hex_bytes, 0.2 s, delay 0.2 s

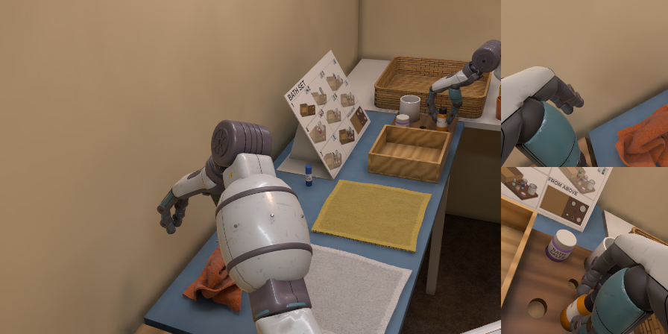R 579 817 1647, 0 100 0, -72 0 69, 27, tips 22 34 153, 30 81 154, 6 82 154. L -149 659 893, 0 100 0, 92 0 -40, 119, tips 22 14 152, 30 -130 154, 6 -130 154. Camera 1693, -4 50 86, 100 8 0

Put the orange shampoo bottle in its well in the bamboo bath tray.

8017FB7EF800800800E55800800800800800800800800800800800800800800800000800800800800800800800800800
